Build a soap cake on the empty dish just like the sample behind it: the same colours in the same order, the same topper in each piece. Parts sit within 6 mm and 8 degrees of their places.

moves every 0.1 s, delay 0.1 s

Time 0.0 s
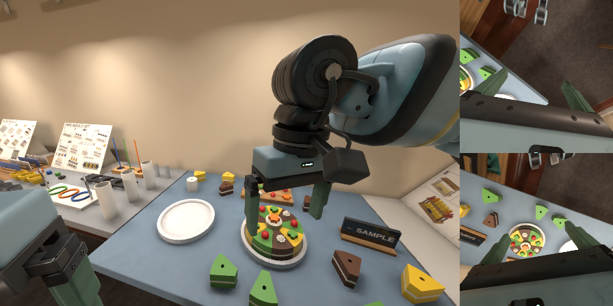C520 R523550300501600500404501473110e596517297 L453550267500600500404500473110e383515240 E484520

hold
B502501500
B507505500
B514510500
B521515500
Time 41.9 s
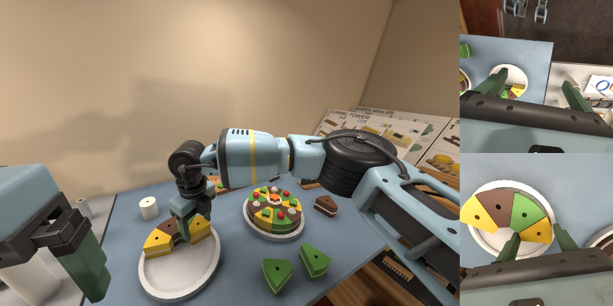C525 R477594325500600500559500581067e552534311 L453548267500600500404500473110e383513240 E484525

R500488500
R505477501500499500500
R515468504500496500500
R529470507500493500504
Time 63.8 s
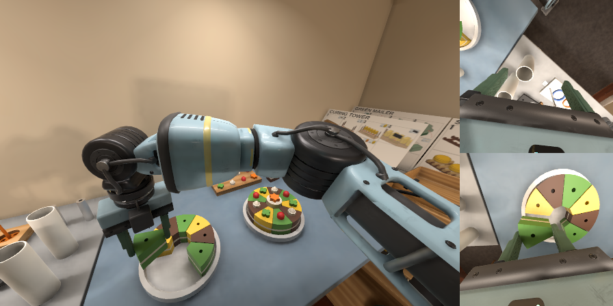C525 R457581306500600500583500556059e533529304 L408560265500600500438500422110e362532208 E484525

hold
hold
hold
hold
R500503500
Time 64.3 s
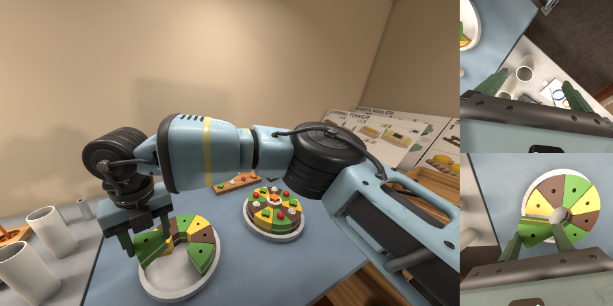C525 R457581306500600500583500556059e533529304 L408560265500600500438500422110e362532208 E484525

R500507500
R501511501
R501514502
R502517501
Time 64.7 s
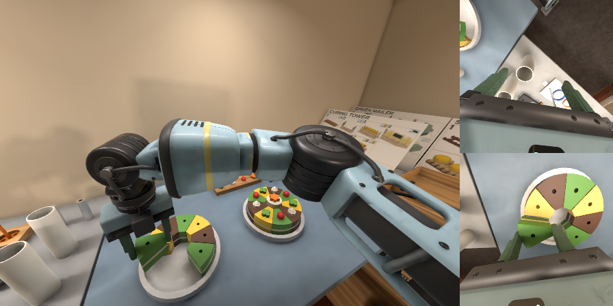C525 R457584306500600500583500556059e534530305 L408560265500600500438500422110e362532208 E484525

R502518500
R501517500
R500515500
R500511500e499501500
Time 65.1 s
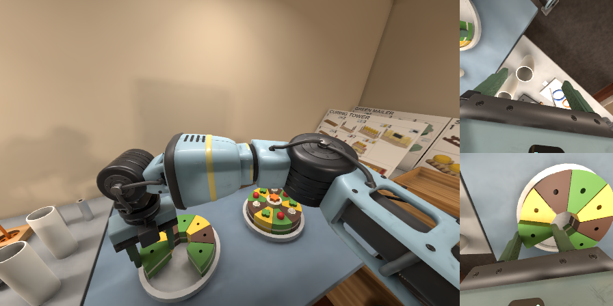C525 R457592306500600500583500556059e534534306 L408560265500600500438500422110e362532208 E484525

R500507500e499501500
R500503500e500500500
hold
R500500500
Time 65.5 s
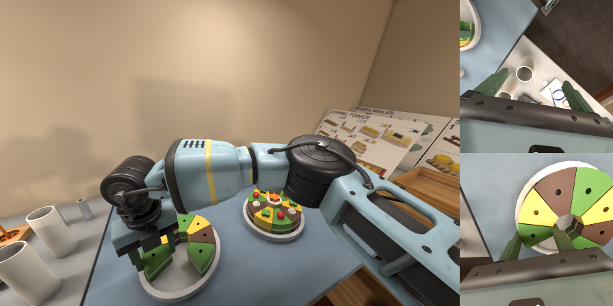C525 R457594306500600500583500556059e534535306 L408560265500600500438500422110e362532208 E484525

hold
R500500500500500500510
R500500500500500500508
hold
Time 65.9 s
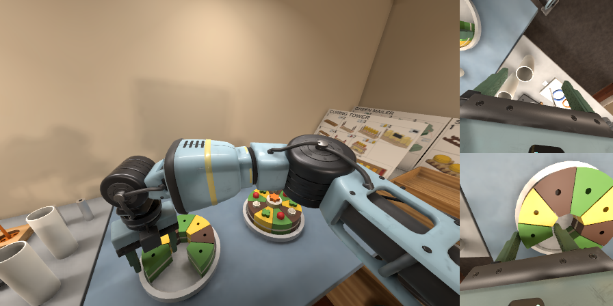C525 R457594306500600500583500556068e534535306 L408560265500600500438500422110e362532208 E484525

hold
R500498500
R501488500
R504475500500501500500
R516459500500506500500
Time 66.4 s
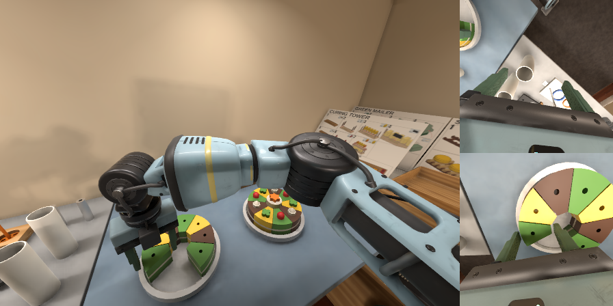C525 R458591306500600500583500556067e534534306 L408560265500600500438500422110e362532208 E484525

R531448500500511500500
R549443501500516500500
R562446501499520500500
R569460500499522499500
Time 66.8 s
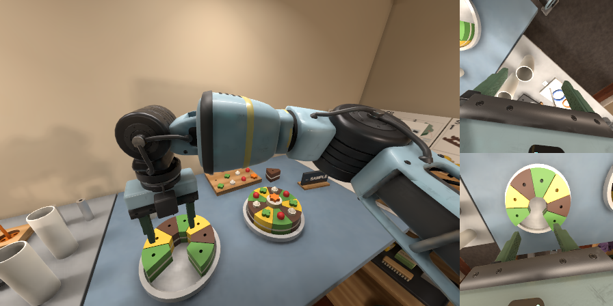C525 R473569306499600501592500540067e547523306 L408560265500600500438500422110e362532208 E484525

R571476500499523499500e568485495
R571490500499523499500
R570497500499523500500
R569500500499523499500
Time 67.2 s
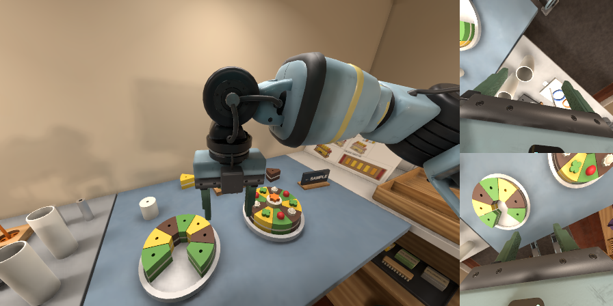C525 R503560306499600500600501508067e575516305 L408560265500600500438500422110e362532208 E484525

R564501500499521499500
R548501500499516499500
R531501500499510499500e528503487 L500500500
R514500500500505499500
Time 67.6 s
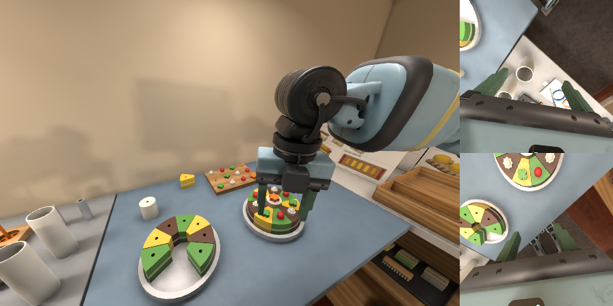C525 R526560306499600500598501481067e600520298 L408560265500600500438500422110e362532208 E484525

R504500500
hold
hold
B500500501
B503496507
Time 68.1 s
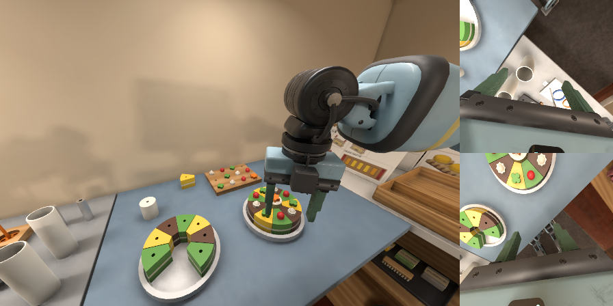C525 R529560305500600500598500478067e603519296 L408560265500600500438500422110e362532208 E484525

B509490519
R501501502 B516483533
B522477545
B526472555
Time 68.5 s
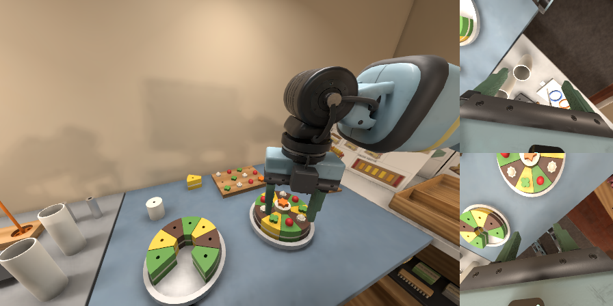C525 R529560306500600500598500478067e604520293 L408560265500600500438500422110e361532210 E484525

B529469562
B531468564
B531469564
B529470561
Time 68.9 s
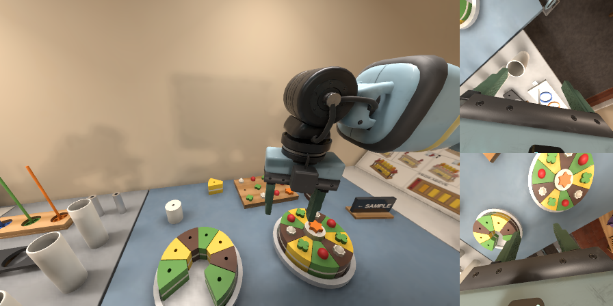C525 R529560306500600500598500478067e604520292 L408560265500600500438500422110e361532210 E484525

B525473554
B520478544
B515484532
B509491519
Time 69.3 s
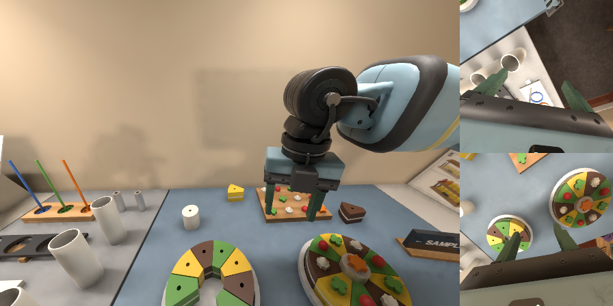C525 R529560306500600500598500478067e604519293 L408560265500600500438500422110e361532209 E484525

hold
hold
hold
hold
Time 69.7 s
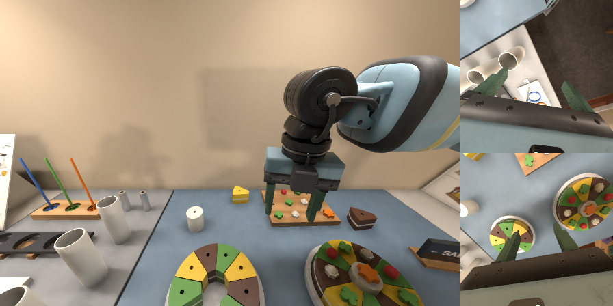C525 R529560306500600500598500478067e604520296 L408560265500600500438500422110e362532209 E484525

hold
hold
hold
E500501
E500515
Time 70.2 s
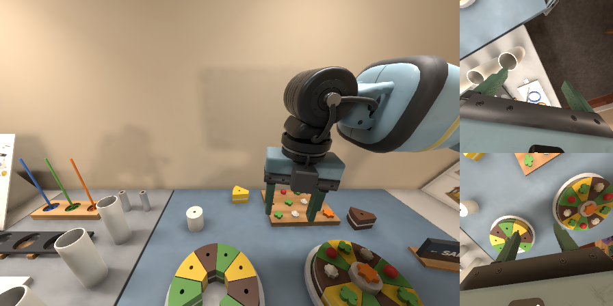C525 R529560306500600500598500478067e603520296 L408560265500600500438500422110e362532208 E484525

E500541
E500571
E501588
E501583
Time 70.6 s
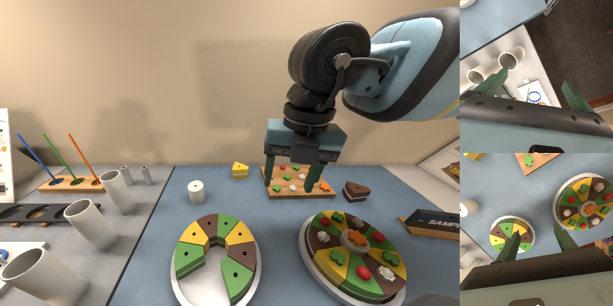C536 R529556307500600500598500478067e603515297 L408556266500600500438500422110e362528209 E484536

E500557
hold
hold
hold
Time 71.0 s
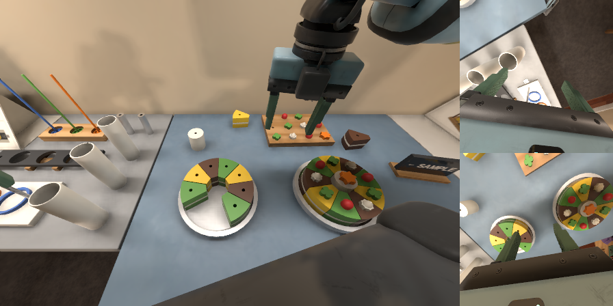C550 R529551309500600500598500478067e604510299 L408551268500600500438500422110e362523212 E484550

hold
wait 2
R509500504500500500503
R521500509
R538501516
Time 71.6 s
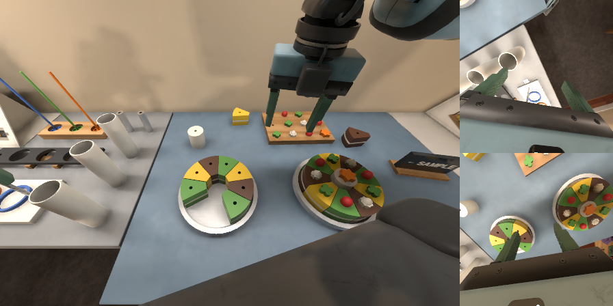C550 R530551310500600500598500478070e605511299 L408551268500600500438500422110e362523212 E484550

R552504522
R560513525
R564522526e540527472
R565528527e536526470
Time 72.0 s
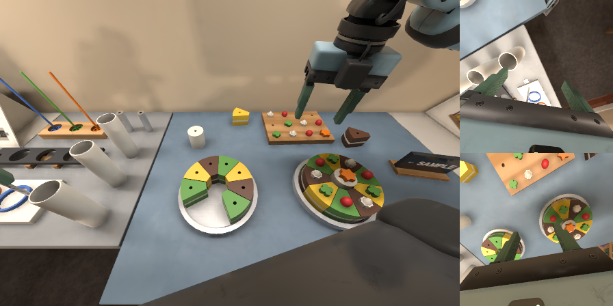C550 R550553318500600500598500478070e619520291 L408551268500600500438500422110e362523212 E484550

R565531527
R564534527501500499500
R563533527
R562532526
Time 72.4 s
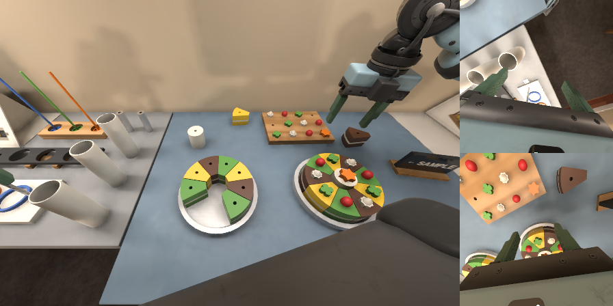C550 R577566329499600500598501478070e632531279 L408551268500600500438500422110e362523212 E484550

R559529524
R545521519
R528512513
R512505507
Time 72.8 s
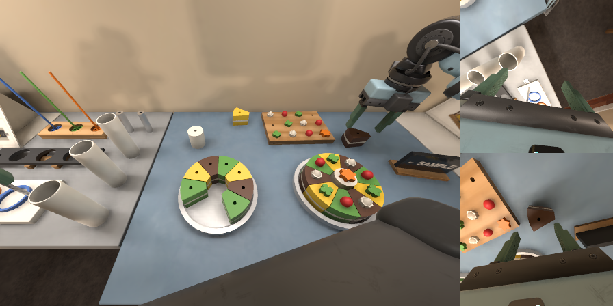C550 R601578338499600499598501478070e637537272 L408551268500600500438500422110e362523212 E484550

hold
hold
hold
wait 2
R500500500
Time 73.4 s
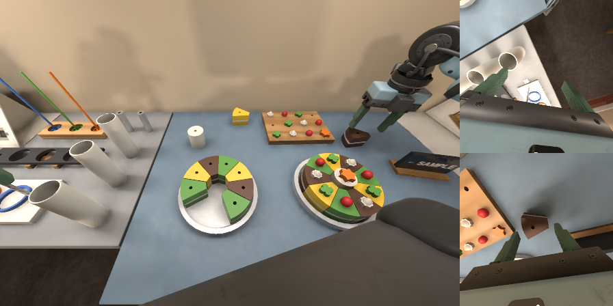C550 R604579340500600500598500478070e637537272 L408551268500600500438500422110e362523212 E484550

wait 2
R499505500
R498511499
R498516499
R499517500
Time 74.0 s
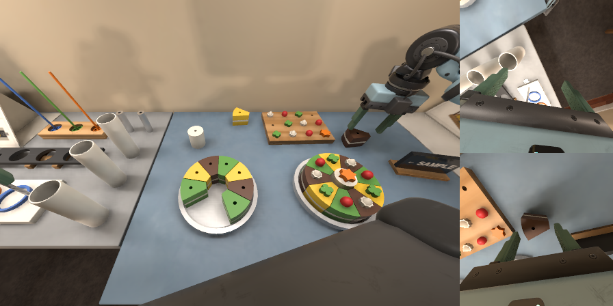C550 R604581340500600500598500478070e637538272 L408551268500600500438500422110e362523212 E484550

R500515500
R501512500500500500483
R500507500
R500503500
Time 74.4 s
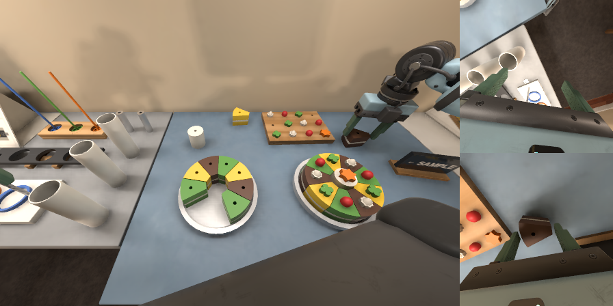C550 R604588340500600500598500478066e638539271 L408551268500600500438500422110e362523212 E484550

hold
hold
R500501500500500500493
R500501500500500500504
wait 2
R498491499
R494478497500499500500
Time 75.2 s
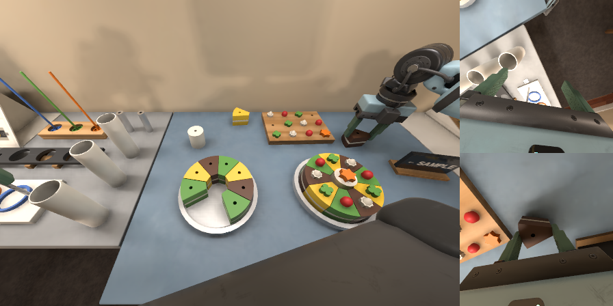C550 R604588340500600500598500478059e638539271 L408551268500600500438500422110e362523212 E484550

R482462492500495500500e497489504 Le500500500
R468452485500492500500
R453452479500488500500
R445463474499486500500
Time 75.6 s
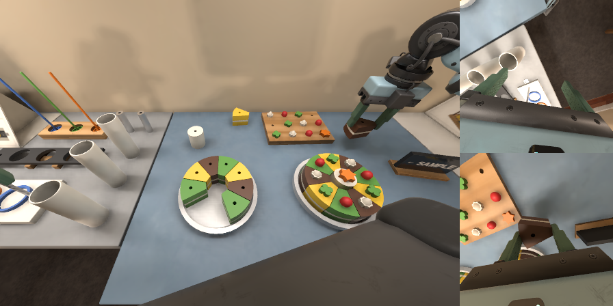C550 R594572335500600500599500486059e637536273 L408551268500600500438500422110e362523212 E484550

R442479472499485500500
R441492471500485500500e484484519
R440499471500485501500
R440500471499485501500
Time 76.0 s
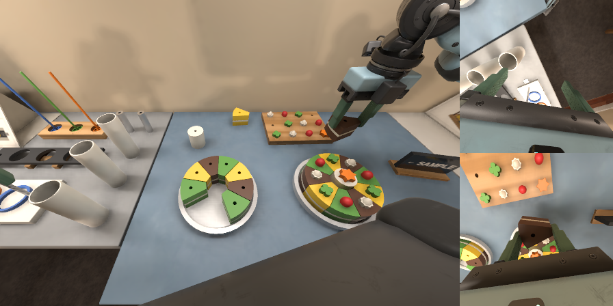C550 R570564323501600501600499509059e631529280 L408551268500600500438500422110e362523212 E484550

R440501471499485501500
R439501472499485501500e465482530
R439500471499485501500e461481530
R440500471499485501500e455481529
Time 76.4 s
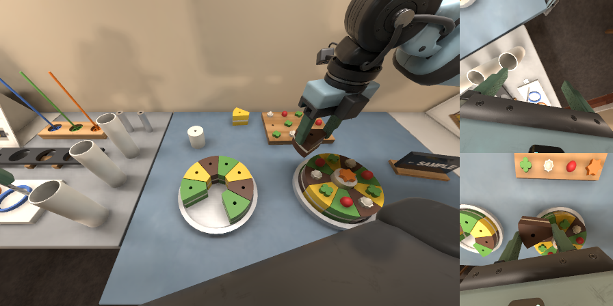C550 R544564312501600500595499530059e620523292 L408551268500600500438500422110e362523212 E484550

R440501471500485501500e450483528
R440501471500485501500e445482525
R440500471499484501500
R439500470499484501500
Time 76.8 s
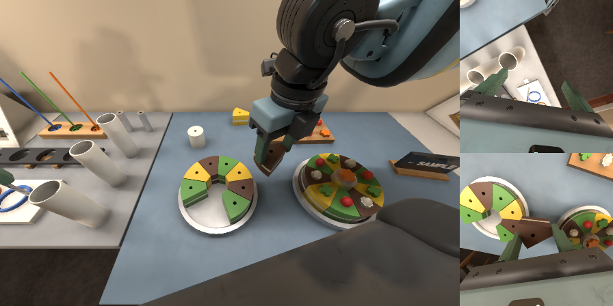C550 R520564300501600501586499551059e599515303 L408551268500600500438500422110e362523212 E484550

R440501471500485501500
R441501472500485501500e434490507
R446507474499486501500
R453514477500488500500
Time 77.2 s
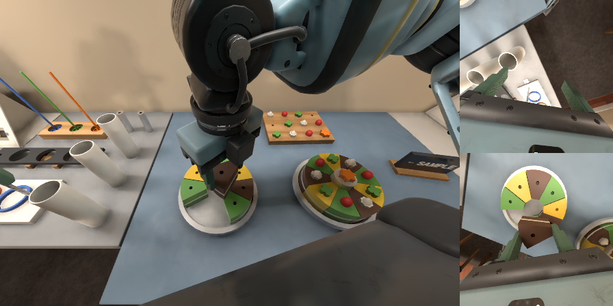C550 R495564288501600500573499569059e571510310 L408551268500600500438500422110e362523212 E484550

R468518484500492501500
R483516492500496501500
R494510497
hold
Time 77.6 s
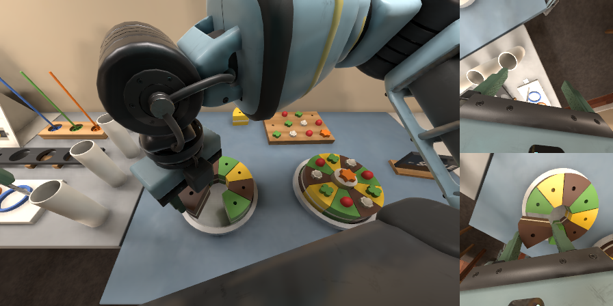C550 R483571282500600500565500576059e554512310 L408551268500600500438500422110e362523212 E484550

hold
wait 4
R500503502
R501507503500499500500
R502512503
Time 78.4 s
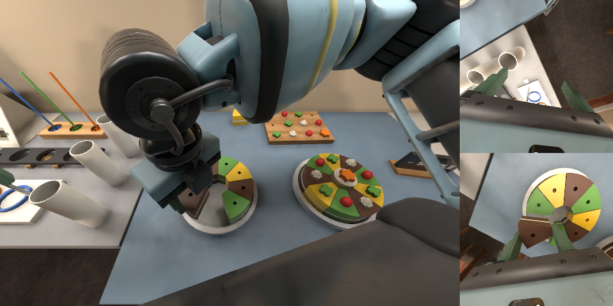C550 R483572283500600500565500576059e554512311 L408551268500600500438500422110e362523212 E484550

R503515503
R502517502
R501517501
R500517501
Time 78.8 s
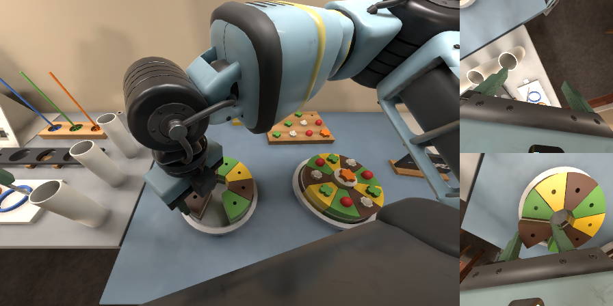C550 R484578284500600500565500576059e555516312 L408551268500600500438500422110e362523212 E484550

R500516500
R500511500
R500507500
hold
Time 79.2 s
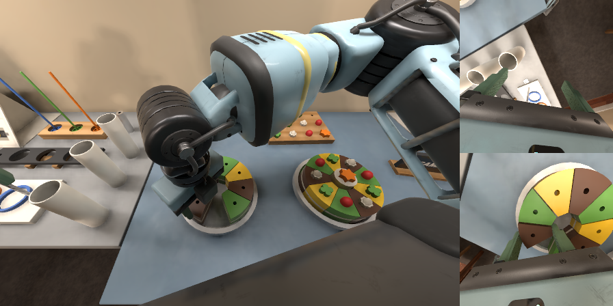C550 R484584284500600500565500576059e554519313 L408551268500600500438500422110e362523212 E484550

hold
hold
R500500500500500500510
R501500500500500500508
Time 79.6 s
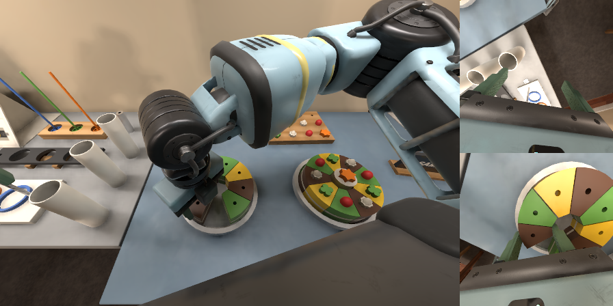C550 R484585284500600500565500576059e554520313 L408551268500600500438500422110e362523212 E484550

hold
R500500500
R500495500e500494498
R500485500
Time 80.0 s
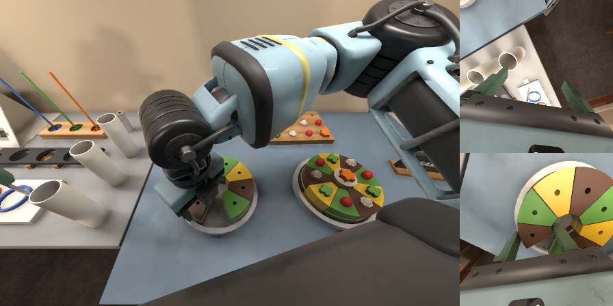C550 R484585284500600500565500576067e554520313 L408551268500600500438500422110e362523212 E484550

R502477506500496500500
R505474517500489500500
R509480531500479500504
R514491546500469500500
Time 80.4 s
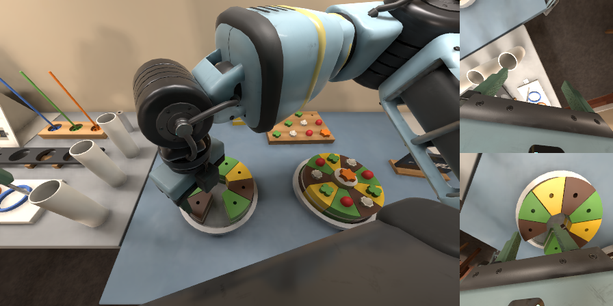C550 R485577287500600500559500581067e557516312 L408551268500600500438500422110e362523212 E484550

R516498555500464500500
R517501557501462500500
R517501556501462500500
R517501555501462500500
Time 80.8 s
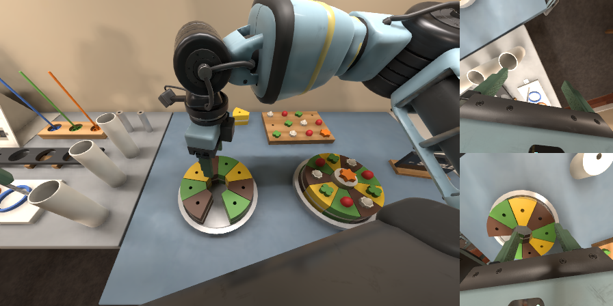C550 R491574308500600500514500599071e568522314 L408551268500600500438500422110e362523212 E484550

R517500555501462500500
R518500555501462500500
R517500555501462500500
R516501554501463500500
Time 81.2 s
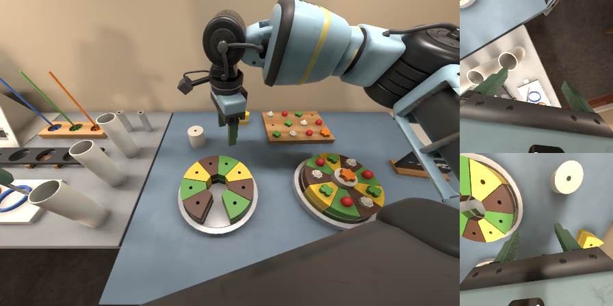C550 R499574332500600500459500591071e573527315 L408551268500600500438500422110e362523212 E484550

R516500553501463499500
R516503552501464499500
R515509551501464500500
R513512544501469500500
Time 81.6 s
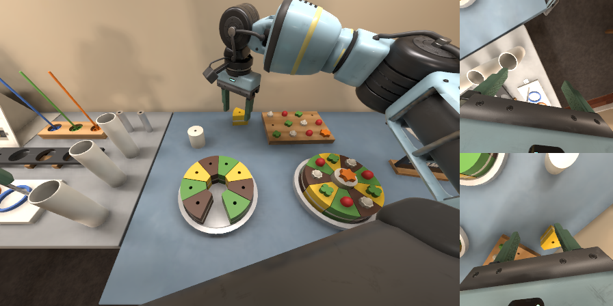C550 R506575354500600499418501558071e571530315 L408551268500600500438500422110e362523212 E484550

R509510531501478500500
R504507517502487500500
R501503507
hold
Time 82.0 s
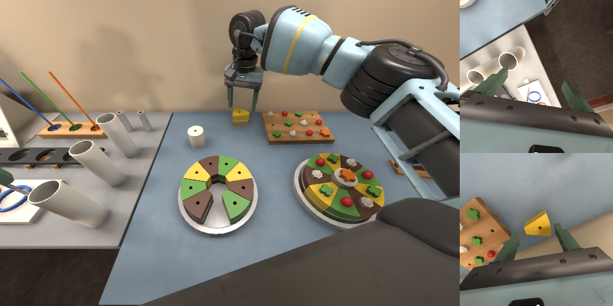C550 R511579368500600500404500527071e566533316 L408551268500600500438500422110e362523212 E484550

hold
hold
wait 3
R499505500
R499510500
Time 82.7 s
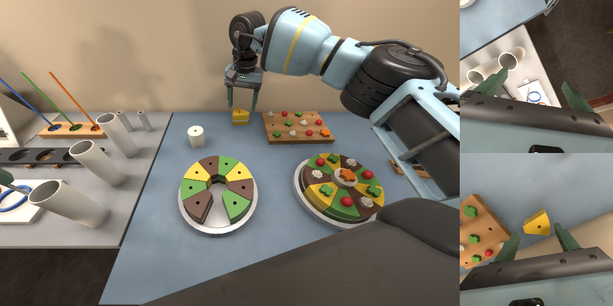C550 R511579369500600501403500526071e566533316 L408551268500600500438500422110e362523212 E484550

R499515500
R500517501
R500516500
R500512500500500500482
